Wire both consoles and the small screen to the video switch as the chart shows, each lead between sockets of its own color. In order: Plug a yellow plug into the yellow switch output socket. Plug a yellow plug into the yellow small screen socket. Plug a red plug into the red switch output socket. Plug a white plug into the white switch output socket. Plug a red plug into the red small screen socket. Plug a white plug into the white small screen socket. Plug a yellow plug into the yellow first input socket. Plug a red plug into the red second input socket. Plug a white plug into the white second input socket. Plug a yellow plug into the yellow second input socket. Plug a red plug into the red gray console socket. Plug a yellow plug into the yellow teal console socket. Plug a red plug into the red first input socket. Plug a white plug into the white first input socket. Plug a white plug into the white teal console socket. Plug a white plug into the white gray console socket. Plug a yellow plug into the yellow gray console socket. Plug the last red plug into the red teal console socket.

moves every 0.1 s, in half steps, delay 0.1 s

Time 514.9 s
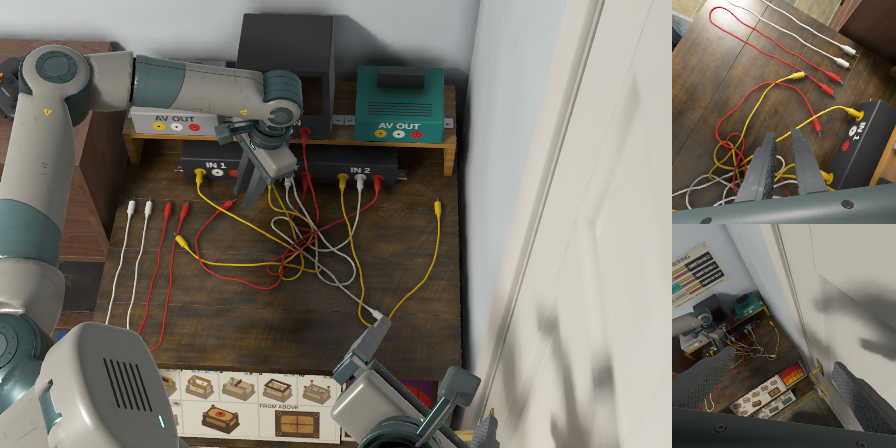C556 R517714349521569569574536442128e508699224 L449849499471596497446486583020e388762486

L494510508497572500500
L492512509496582498500
L491514511496586498500e477496498
L488514510497586500500
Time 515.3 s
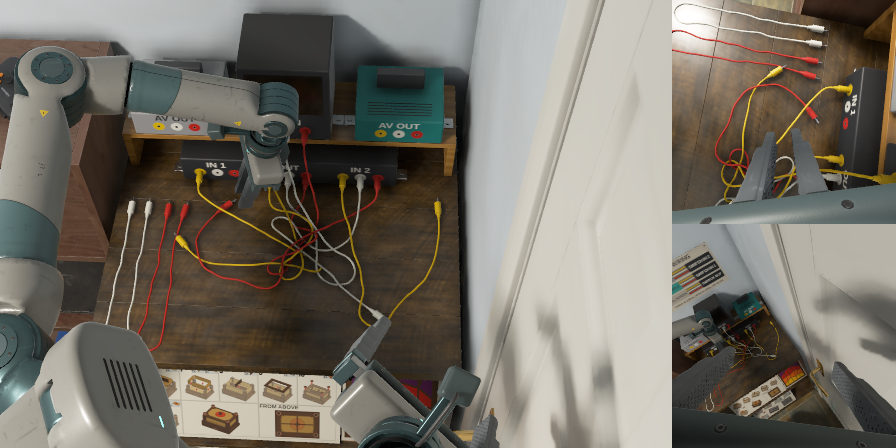C556 R517714349521569569574536442128e508699224 L448851500472596506481488598020e386762486

L488512513496586501500
L488512513496586501500
L486512515496588501500
L486514515497588503500
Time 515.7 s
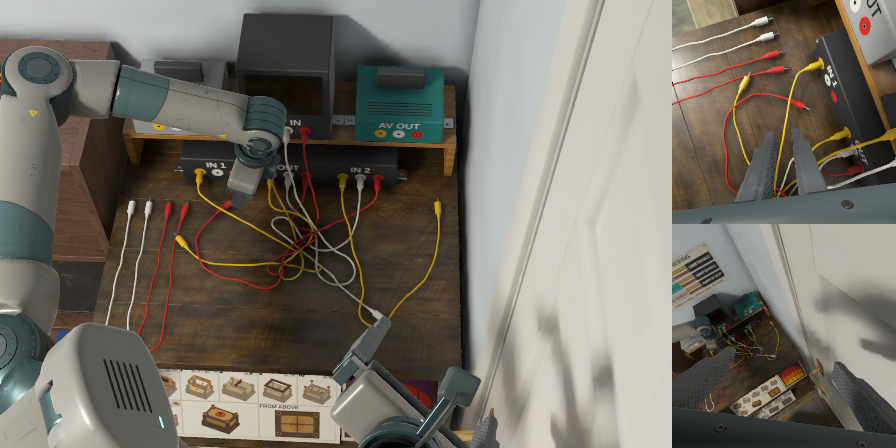C556 R517714349521569569574536442128e508699224 L446854503479596518536491593020e379762485

L486514515497588503500
L486514515497586503500e454504492
L486514517497586503500e452500491
L486514517497586503500e452502491
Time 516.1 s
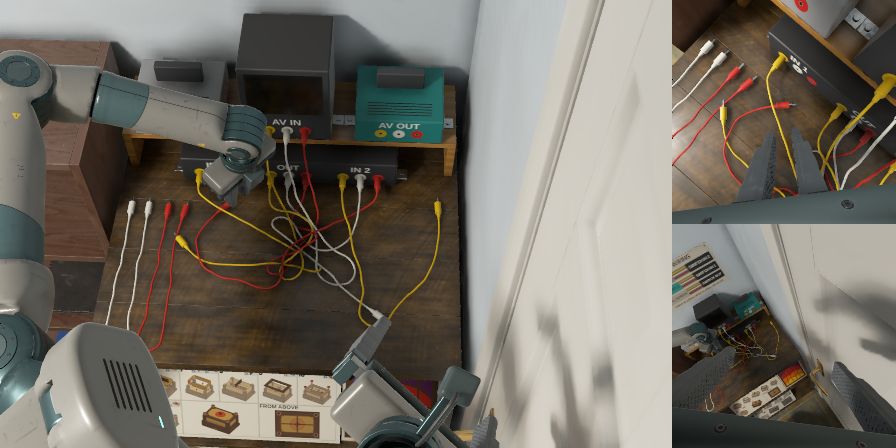C556 R517714349521569569574536442128e508699224 L444857505488596524577493563020e371763484

L484514519498588504500e448502489
L483516517498588504500e450504488
L483518517500588503500e449504486
L484514519500586503500
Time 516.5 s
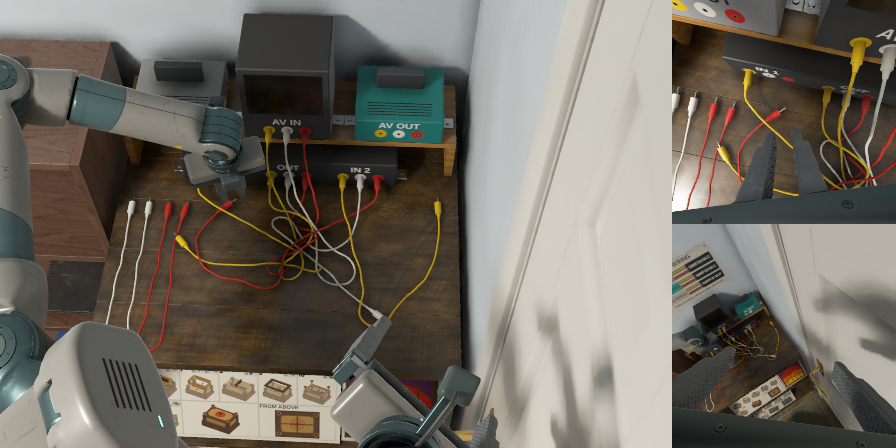C556 R517714349521569569574536442128e508699224 L442859508498597526597496524020e364763483

L484514519501588504500
L483514520503586503500
L483514520503586503500
L483514517503578503500
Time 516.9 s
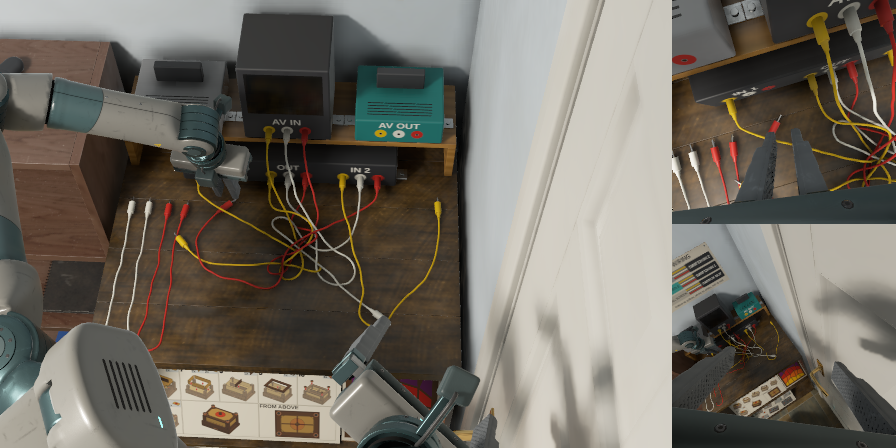C556 R517714350521569569574535442128e508699224 L439862512509597524597498475020e356764480

L486512515503568503500
L491508511501552502500
L492504507501536502500
L495502504501524502500
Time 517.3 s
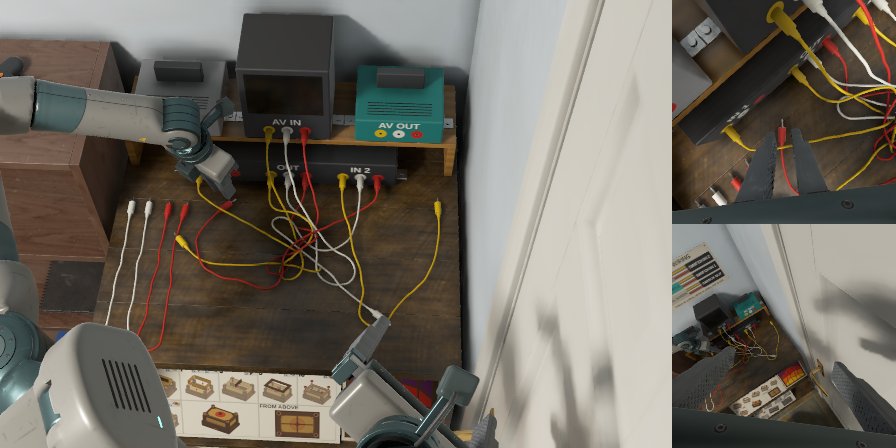C556 R517714350521569569574535442128e508699224 L437864515517597520577499436020e351766478

L497500503501516502500
L498500501500510500500
L499498498
hold
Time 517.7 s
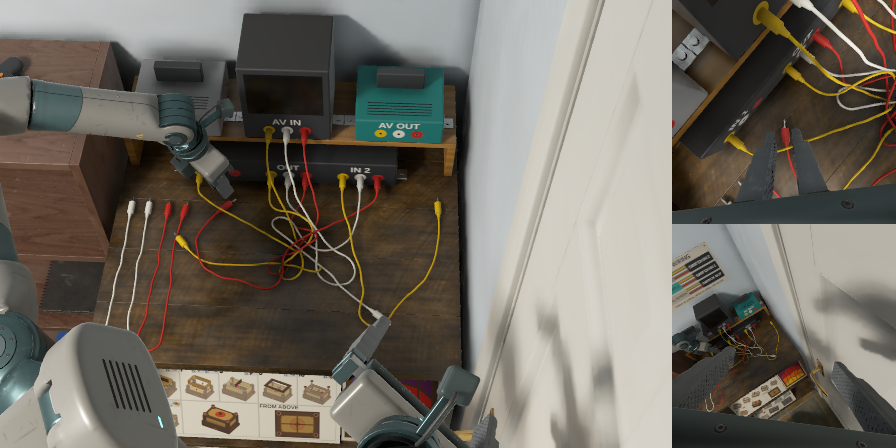C556 R517714350521569569574535442128e508699224 L436865516518597518571500429020e350766478

hold
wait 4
L503498497
hold
hold
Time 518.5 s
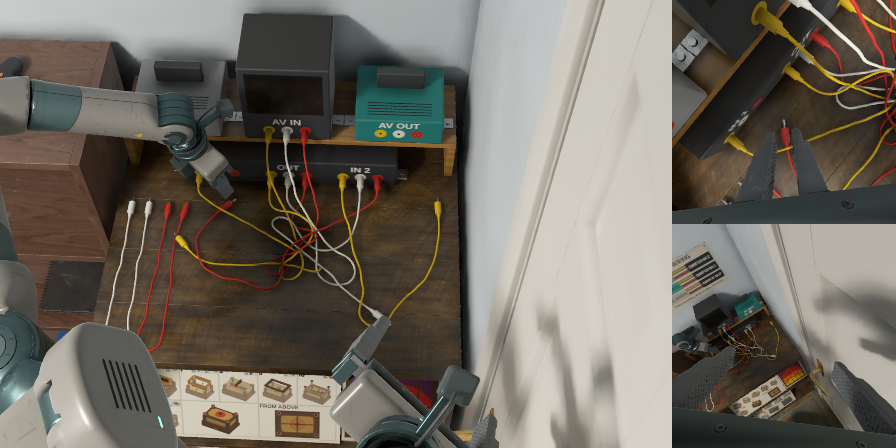C556 R517714350521569569574535442128e508699224 L436865516518597518570500429020e350766478

hold
hold
L500498500497502505500e519490507
L503502503492504509500
L507518505491504511500
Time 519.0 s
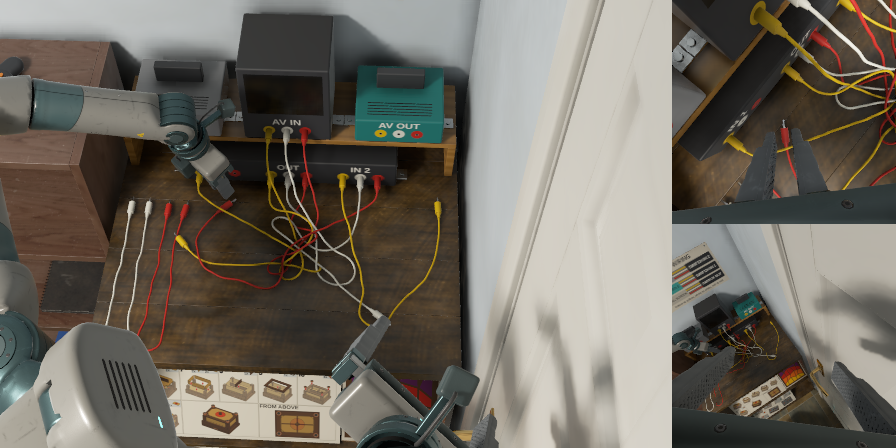C556 R517714350521569569574535442128e508699224 L437865516517597517570500429020e351766478

L505540503492502509500
L500560497495502507500
L495566494
L489558491
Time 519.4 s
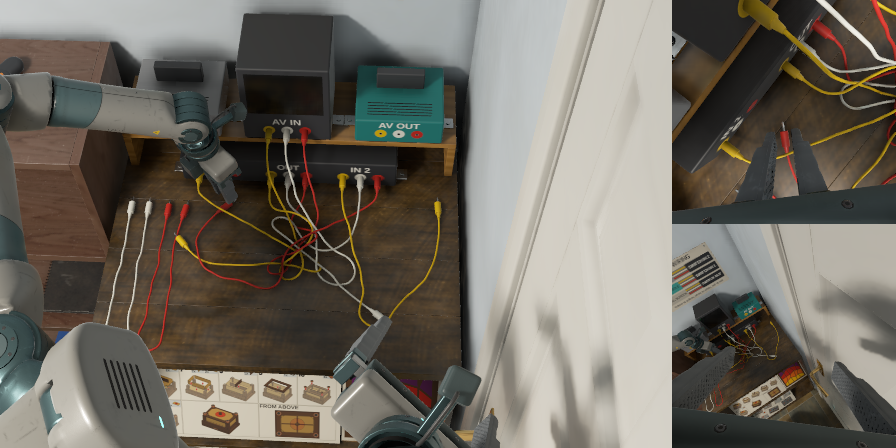C556 R517714350521569569574536442128e508699224 L438872516512598512569500427020e358767481

L488544489
L491524489
hold
hold
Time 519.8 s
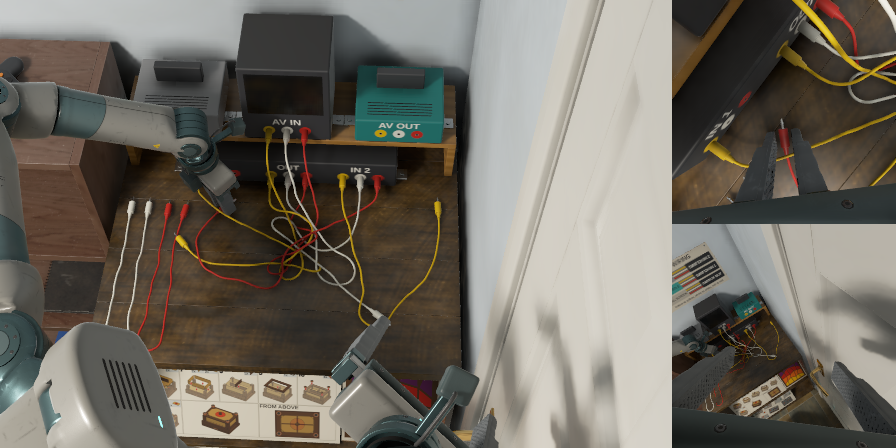C556 R517714350521569569574535442128e508699224 L436880515512598512569501427020e359770481

hold
L499498498500500500480
hold
hold
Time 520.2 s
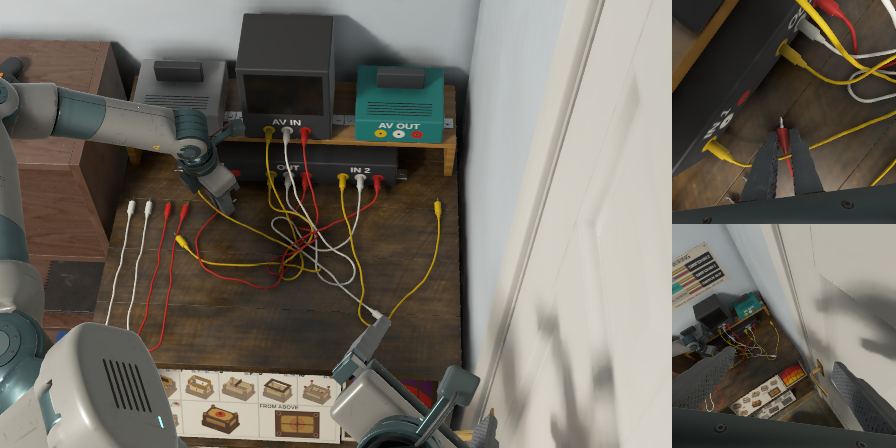C556 R517714350521569569574535442128e508699224 L436880515512598512569501427011e358770481

hold
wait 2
L509490508500494500500
L519476516500486500500
L522448516500472500500e521476506
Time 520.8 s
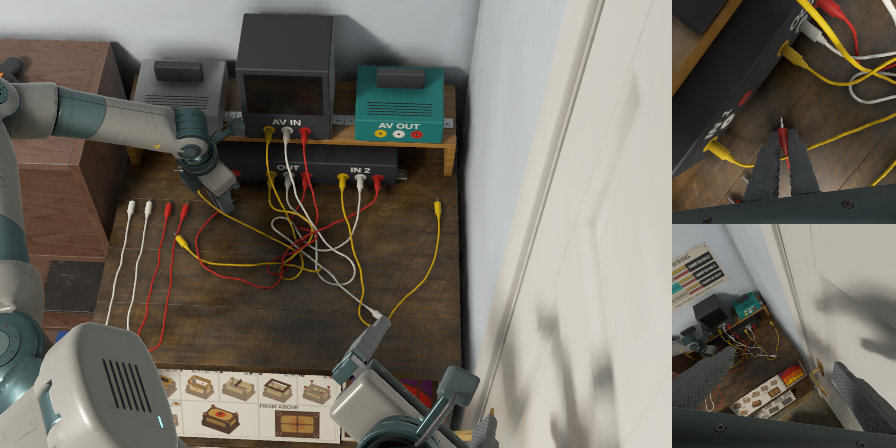C556 R517714350521569569574535442128e508699224 L437878516512598512571500429011e360770481

L515418511500458500500e510462502
L503388500500448500500e488452495
L485370495500440500500e475448490
L460376508500434500500
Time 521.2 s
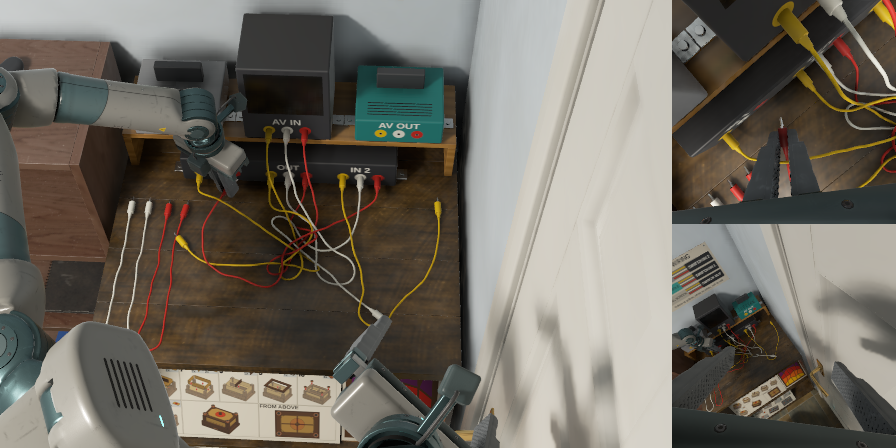C556 R517714350521569569574535442128e508699224 L438866518509598515585500447011e360765481

L438398532500430500500
L425434554498436501500
L426466564498448501500
L442488561498464501500
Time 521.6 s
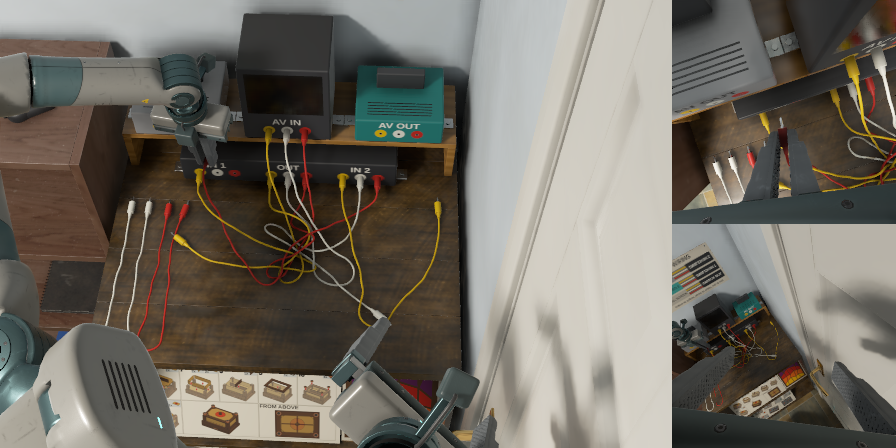C556 R517714349521569569574536442128e508699224 L427850524503599517599500485011e352759478

L463496548500478500500
L481498533503488500500
L492498518
L498496510
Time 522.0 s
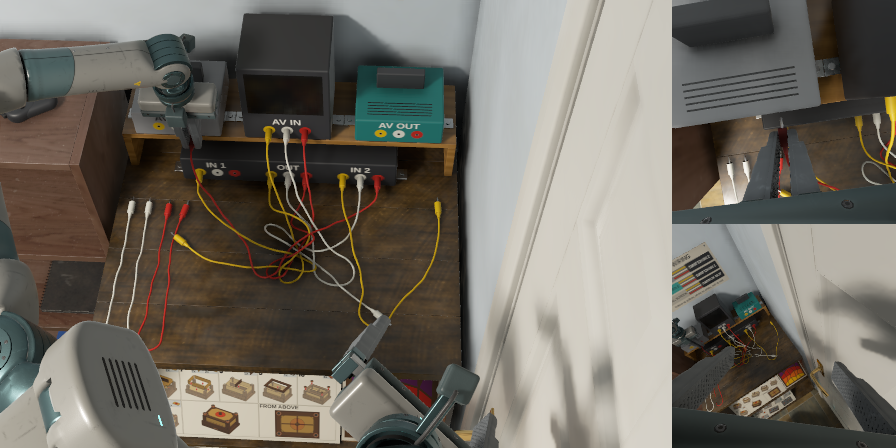C556 R517714350521569569574535442128e508699224 L423850531501599517600500495011e351760478

L501496510
L502498511
L501498513
hold
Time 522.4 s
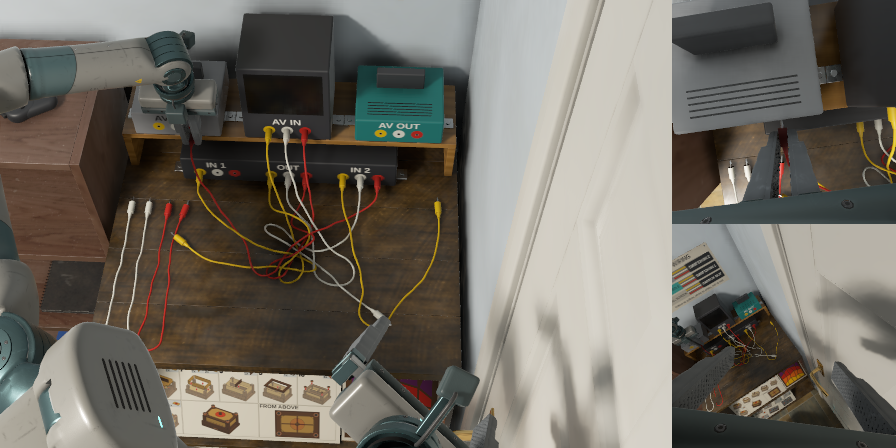C556 R517714350521569569574535442128e508699224 L423850533500598517600500496011e352760478

hold
hold
hold
hold
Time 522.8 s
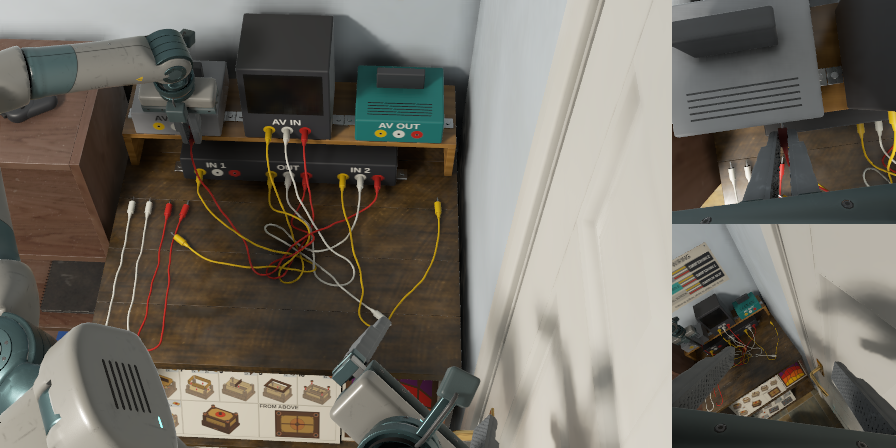C556 R517714349521569569574536442128e508699224 L422850534501599517600500496011e353760479

hold
L501498513
L501498520
L502498527
L502498527e518494506
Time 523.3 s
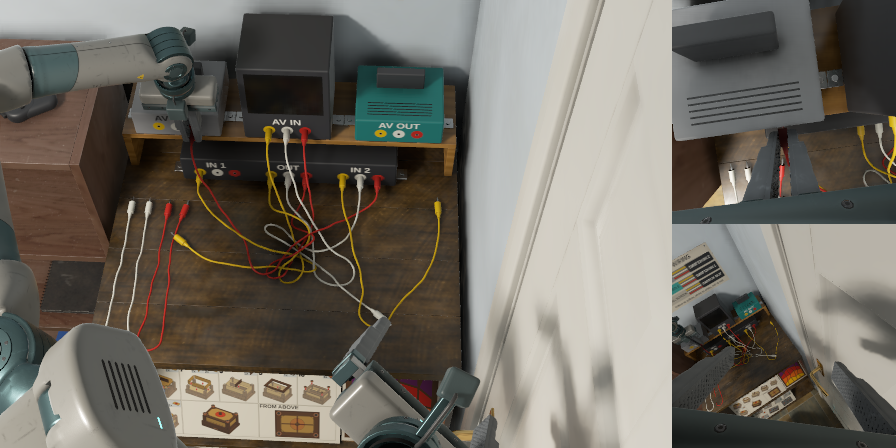C556 R517714349521569569574536442128e508699224 L423850535500599516600500496011e354760479

L501498526
L500498518
L500498506504500499500
L499498496
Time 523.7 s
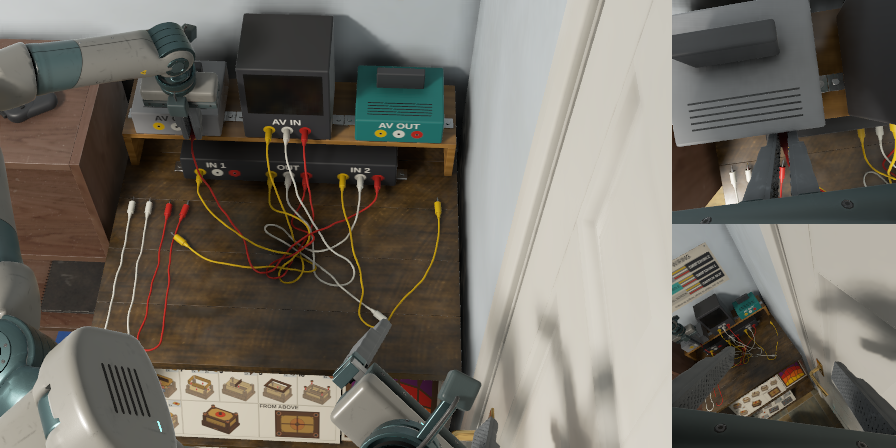C556 R517714349521569570574536442128e508699224 L423850536500599516600501496011e356760480

L499498493
hold
hold
hold
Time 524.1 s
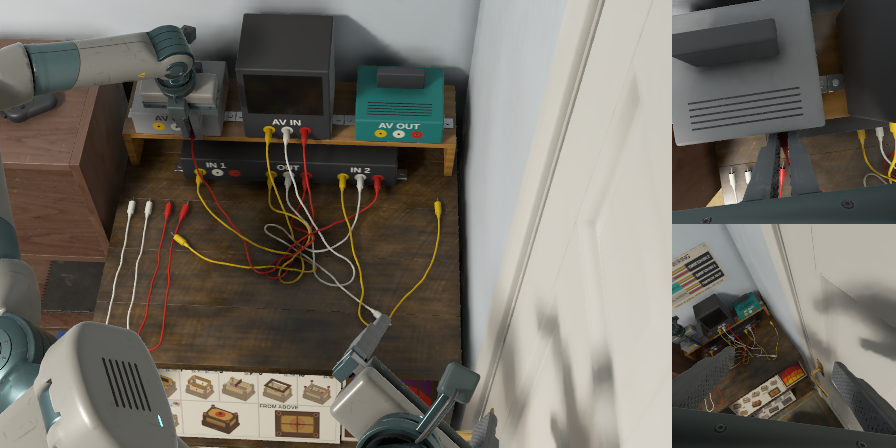C556 R517714350521569569574535442128e508699224 L423850536501598517600500496011e354759479

hold
hold
L500496497500500500510
L500496497500500500509
hold
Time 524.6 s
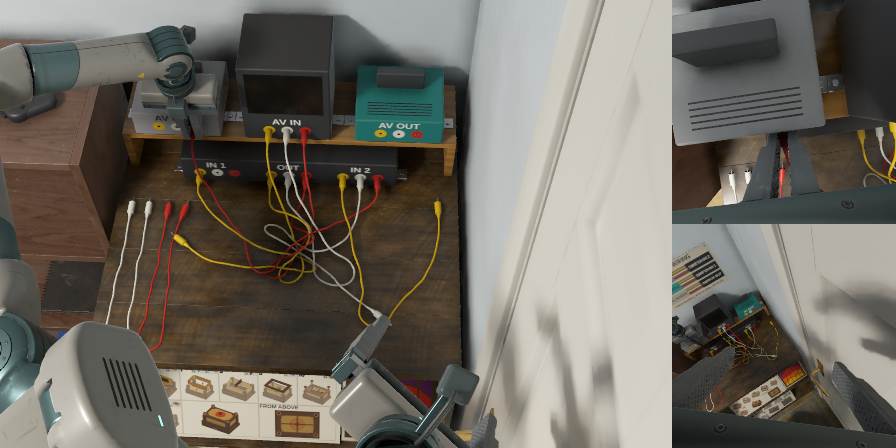C556 R517714350521569569574535442128e508699224 L423850536501598518600500496021e354759479

hold
hold
hold
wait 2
L500480494
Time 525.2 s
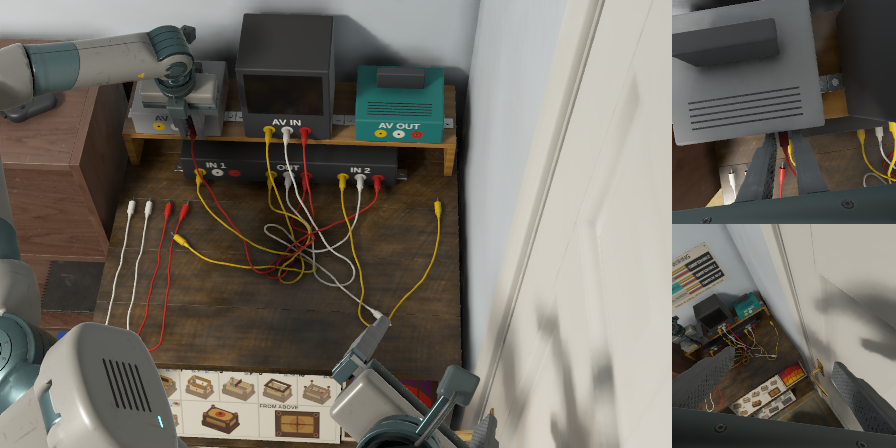C556 R517714350521569569574535442128e508699224 L423850536501598517600500496020e354759479

L499462490500498500500
L499450474500490500500
L497454460502482499500
L497466444503472500500
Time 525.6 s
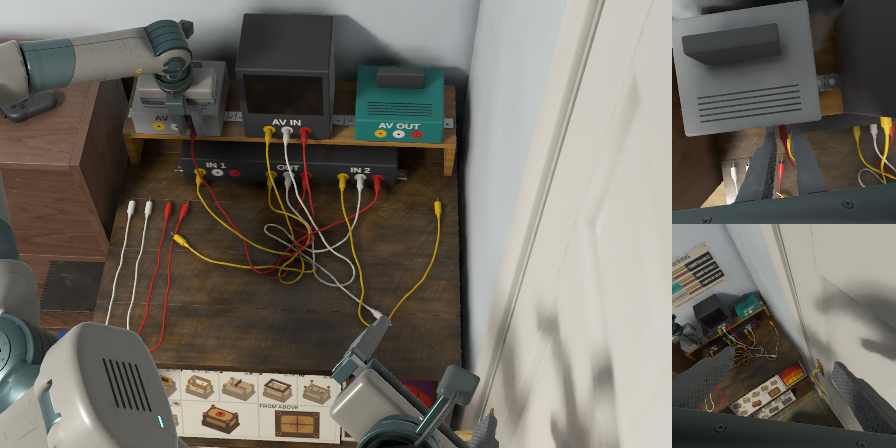C556 R517714350521569569574535442128e508699224 L422844534500598517600500499020e353758478

L496478437504464502500
L498488430504460502500
L498494430504460502500
L499496435503462500500e495492497
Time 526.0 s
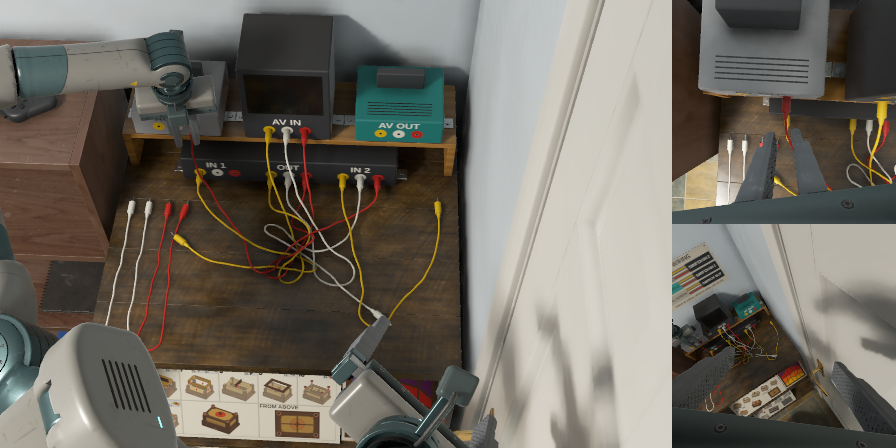C556 R517714350521569569574535442128e508699224 L422841524496598520598500519020e349757477

L499498440503466500500e499492498
L499498453501474502500
L500498466500480500500
L499498480
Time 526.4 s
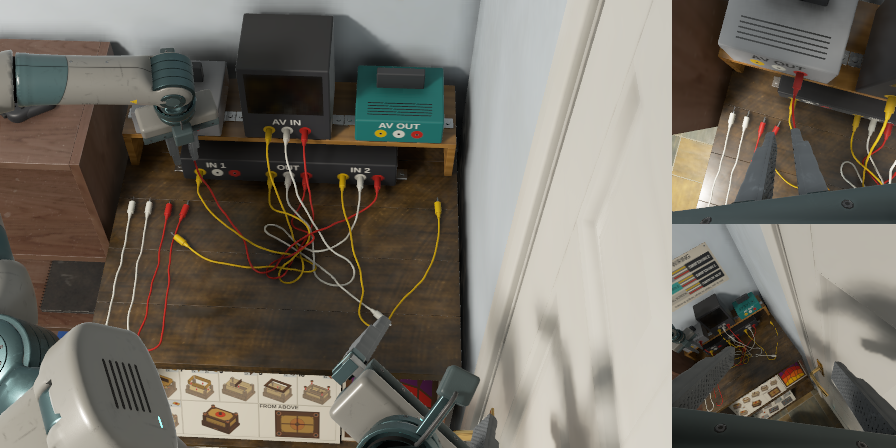C556 R517714350521569569574535442128e508699224 L422841515492598520593500536020e348756476

L498498489500494500500
hold
hold
hold
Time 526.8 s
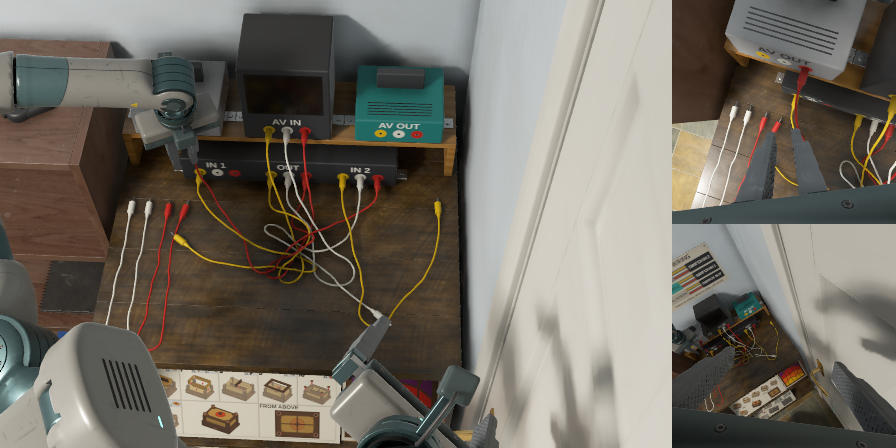C556 R517714350521569569574535442128e508699224 L422841513491598520592500540020e348756476

L499498487500494500500
L500498476500488500500
L499498459501478502500
L498498446504470502500
L499498435504464502500
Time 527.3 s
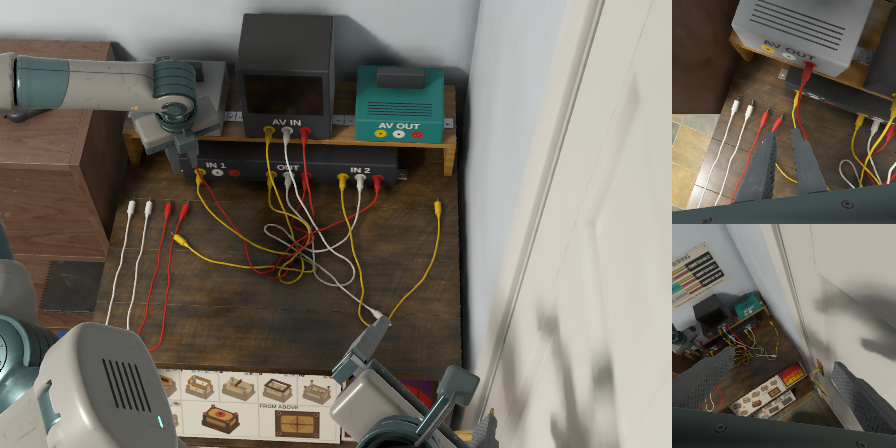C556 R517714350521569569574535442128e508699224 L422841509489597520588500547020e349756476

L498500430504460502500
L495508430503458503500
L493524434503458503500e521498509
L486556451501466504500
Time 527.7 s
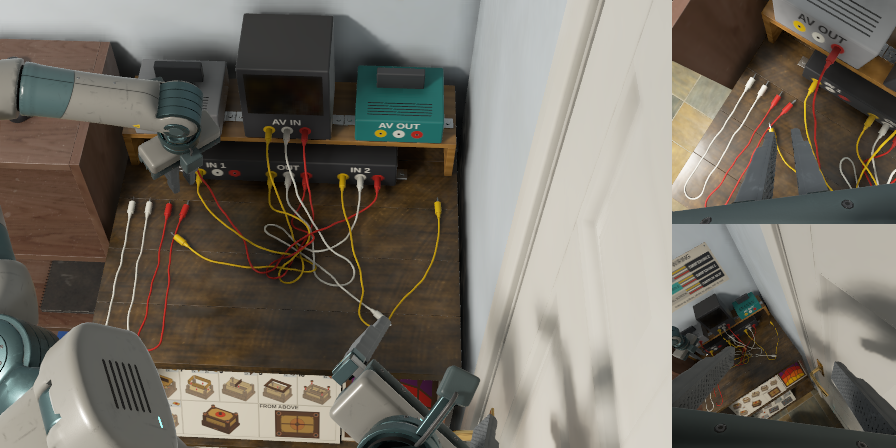C556 R517714349521569569574535442128e508699224 L421842498484597519575499566020e351756477

L481584469501474502500
L478598490
L479594503500492500500e502552506
L482576507e497550503
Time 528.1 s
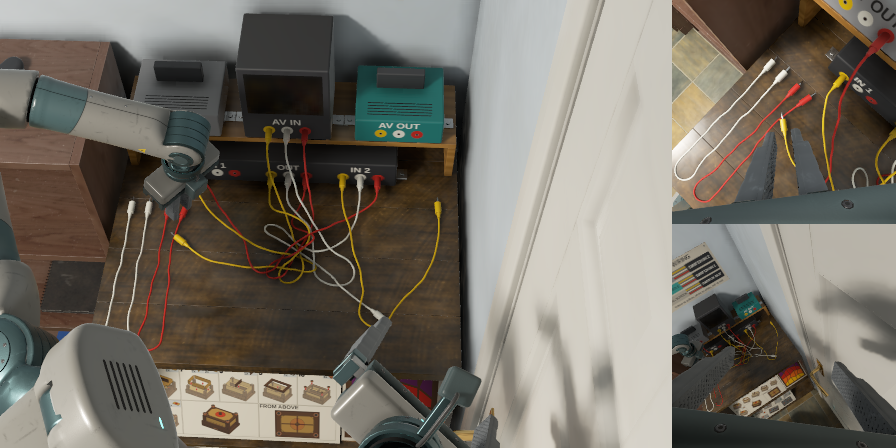C556 R517714349521569569574536442128e508699224 L419853494480596517565500576020e353759478

L487558506e496536501
L493534504
hold
hold
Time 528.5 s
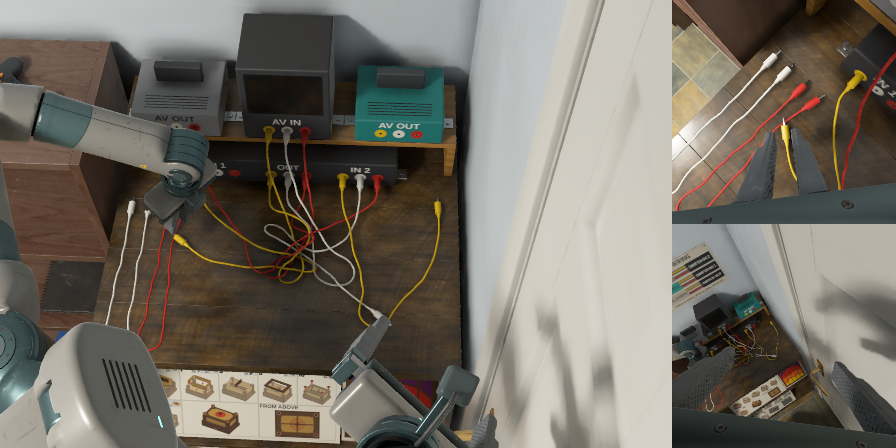C556 R517714350521569569574535442128e508699224 L417865495480596517564500577020e353766479

hold
L499498498
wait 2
L499516498500500500497
L499536498
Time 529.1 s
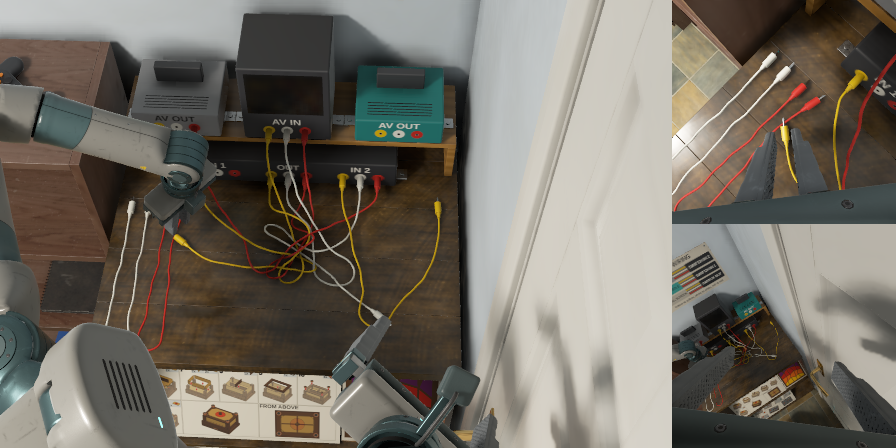C556 R517714350521569569574535442128e508699224 L417865495480596517564500577020e353766479

L499556498498502501500
L500564497
L500560497497502500500
L500548497
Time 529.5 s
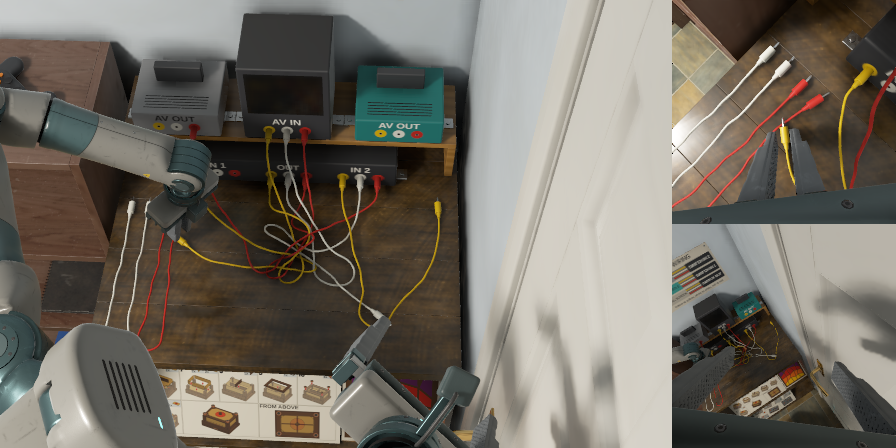C556 R517714350521569569574535442128e508699224 L417873495479596516565501576017e355769480

L500530497
L500514497500500500500
L499502498
hold
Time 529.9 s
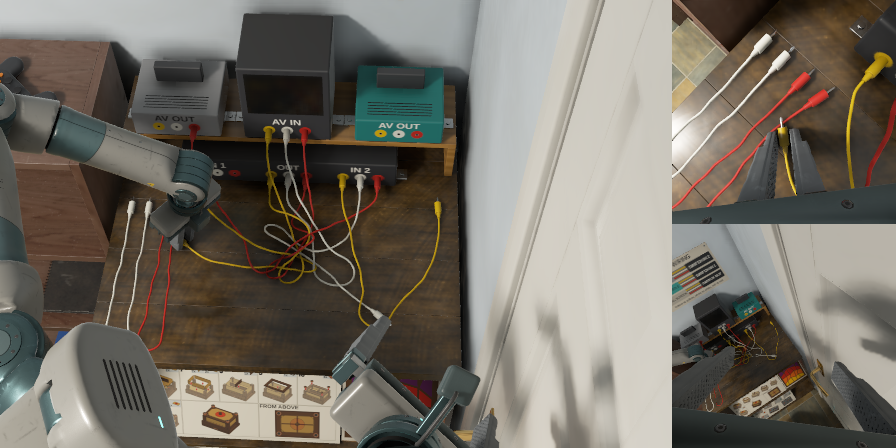C556 R517714350521569569574535442128e508699224 L417879495479597515565502576017e357772481

hold
L499498498500500500483
hold
hold
hold
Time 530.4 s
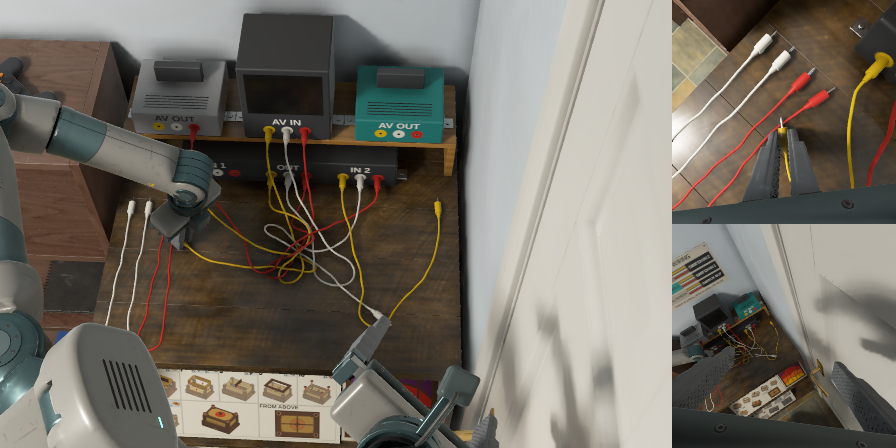C556 R517714349521569569574536442128e508699224 L417879495479597515565502576011e357772481

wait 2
L505476493e501484502
L509452489500502500500
L517422486500508500500
L521400482500514500500
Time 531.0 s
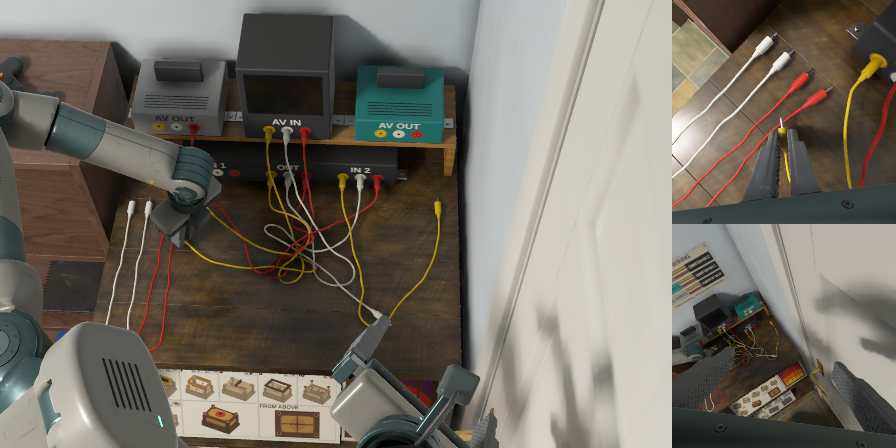C556 R517714350521569569574535442128e508699224 L417875495479597516565502576011e357770481

L526376478500522500500
L531362478501528502500e493444495
L551360485501534502500e511440501
L574374497501538502500e542440509
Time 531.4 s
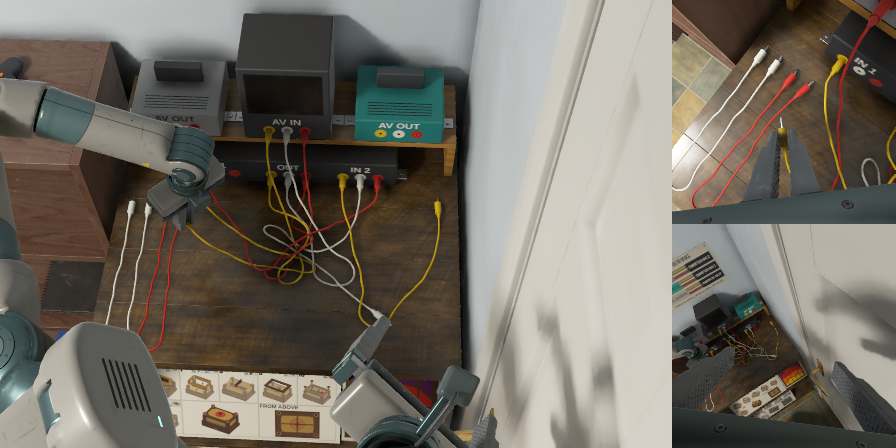C556 R517714350521569569574535442128e508699224 L422855492482597519575501567011e354763479

L605412517500538500500e581448517
L628450537500536500500e608464523
L644478550500534500500e624476524
L649490556502534499500
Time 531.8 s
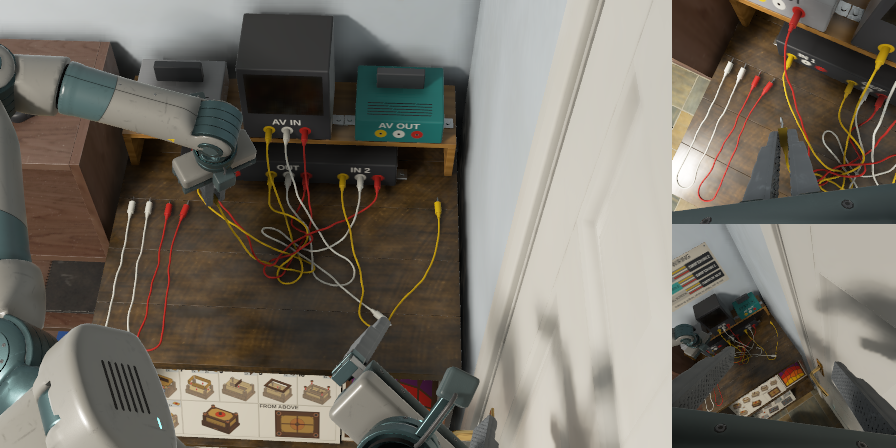C556 R517714349521569569574535442128e508699224 L443841496486597522588502547011e370753483

L649496556503534497500
L649498556503536497500
L650498557503536497500
L650500557503534497500e632506497
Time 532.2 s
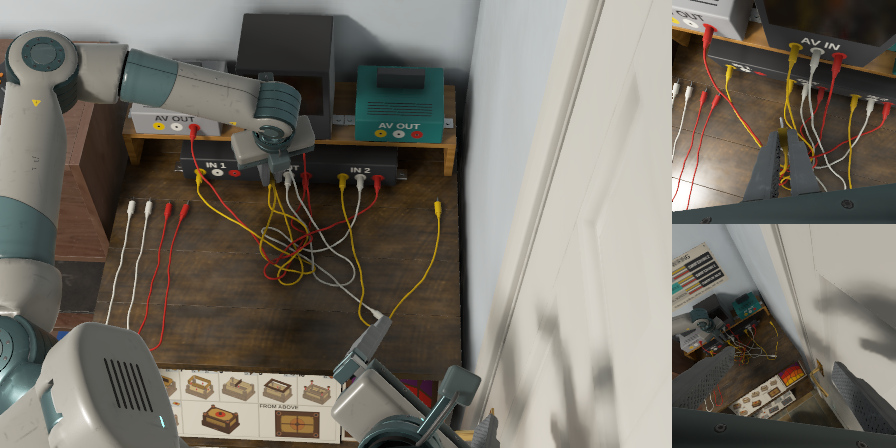C556 R517714350521569569574535442128e508699224 L464841505490597524595502531011e386753485

L650500560503534497500
L650500560503534497500
L649498559503534497500
L643502558503534497500
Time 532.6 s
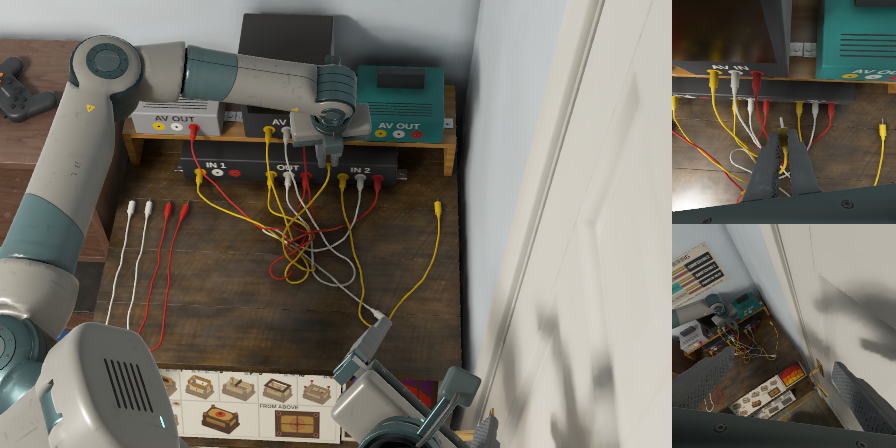C556 R517714349521569569573535442128e508699224 L490841515495597526599501512011e408755484

L618520554503528497500
L587542549503520497500
L548548543503512497500
L521542537
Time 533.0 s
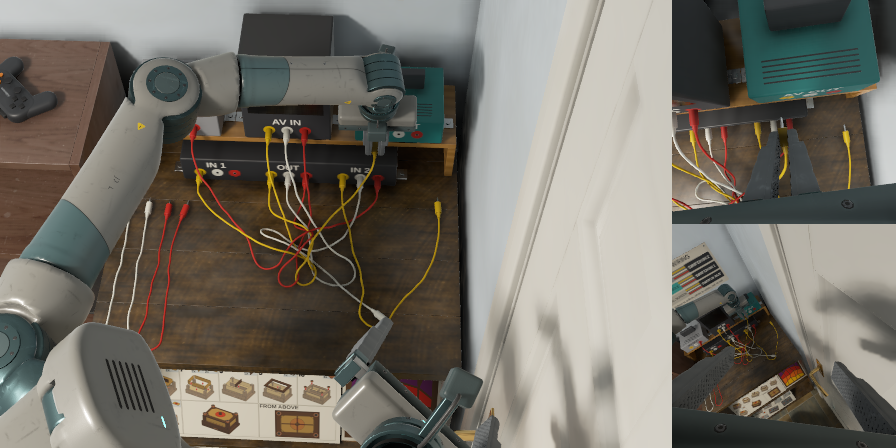C556 R517714349521569569573536442128e508699224 L509845523500597526600501497011e428761479

L502526527
L497512515
L497504508
hold
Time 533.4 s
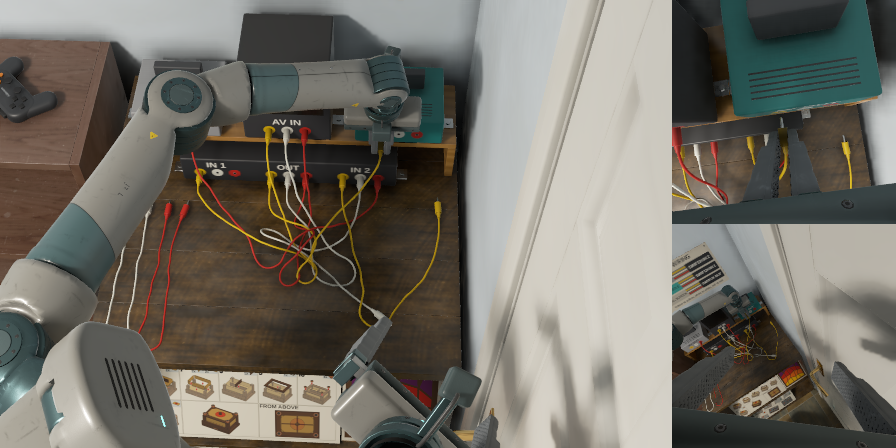C556 R517714349521569569574536442128e508699224 L511849527501596527600500495011e433766477

L498498504
L498498504
L498498507
L497498508
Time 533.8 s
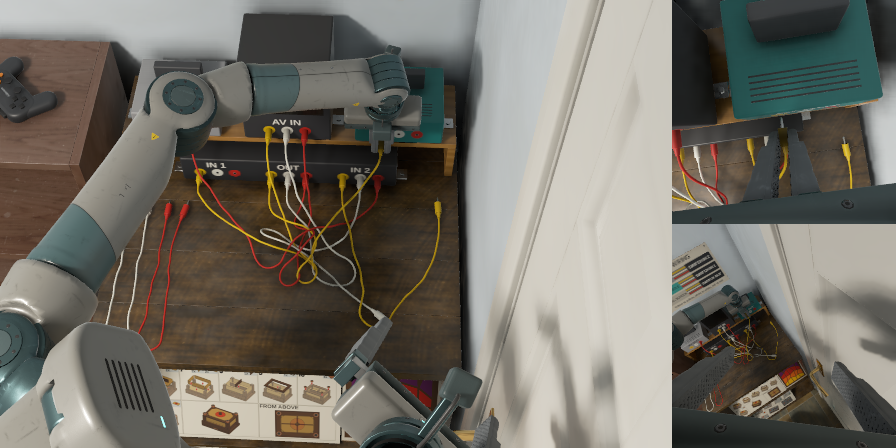C556 R517714349521569569574536442128e508699224 L511849528501596527600500495011e433766477

L498498510
L498498510
L499498508
hold
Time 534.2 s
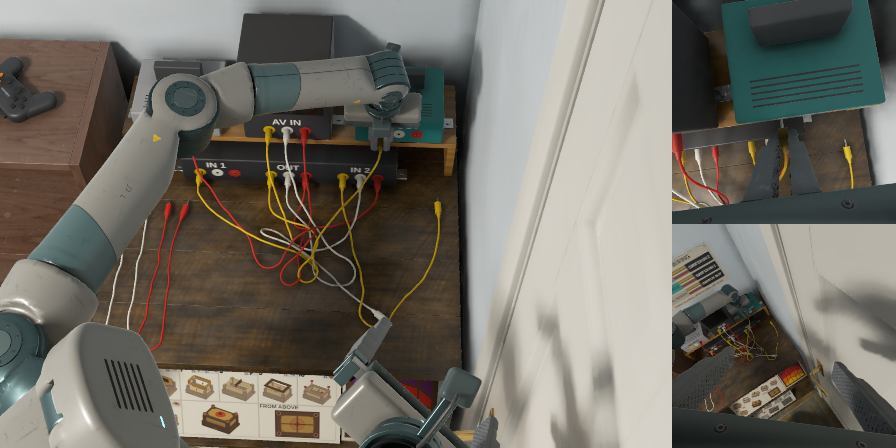C556 R517714349521569569574536442128e508699224 L510849530501596526600501496011e434767477

hold
hold
L499498511
L500498521
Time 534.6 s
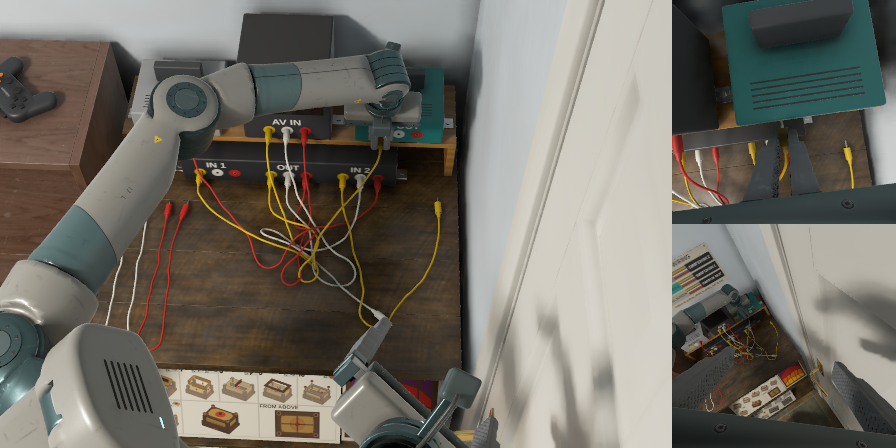C556 R517714349521569569574536442128e508699224 L510849530500596526600501496011e435767477

L501498528
L501498528
hold
hold
